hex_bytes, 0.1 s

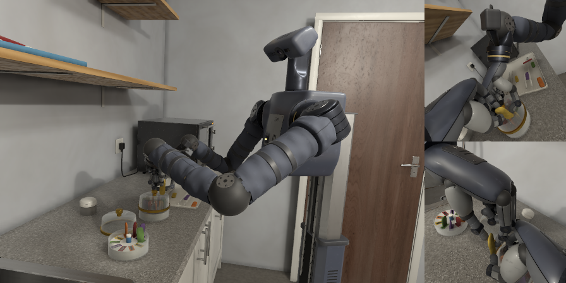R -173 336 1004, 7 92 -38, -99 0 -17, 7, tips 17 31 107, 18 61 109, 6 45 66, -10 42 58, -22 41 53. L -173 286 987, -2 93 37, 19 37 -91, 5, tips 15 -32 125, 16 -60 126, 7 -44 74, -10 -40 66, -21 -39 60. Base. Camera 463, 1 13 99, 100 -5 0

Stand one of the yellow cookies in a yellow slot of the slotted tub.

800800800800800800FFF8008008008008008008008008008008008008008008007FF7FD805800800800FFF8017DF80180481B802800800800800800800800800800800800800
